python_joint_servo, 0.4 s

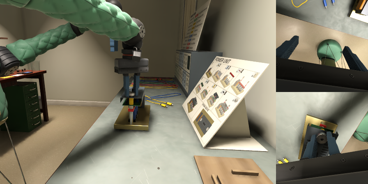R joints 118 30 -114 97 -67 79 122, 793 -73 946, 0 0 -100, -88 -47 0, 24. L joints 132 56 -111 110 116 -96 51, 671 310 1091, 0 1 -100, 0 -100 -1, 110. Torso joints 473. Camera 841 -711 1107, -4 97 -24, 100 4 1
right.servo_j([2.062, 0.524, -1.983, 1.690, -1.164, 1.378, 2.122])
right.gripper.move(0.024)
left.servo_j([2.309, 0.975, -1.941, 1.921, 2.018, -1.681, 0.893])
left.gripper.move(0.110)
torso.move(0.473)

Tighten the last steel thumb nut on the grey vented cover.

right.servo_j([2.099, 0.507, -2.036, 1.690, -1.132, 1.346, 2.619])
right.gripper.move(0.039)
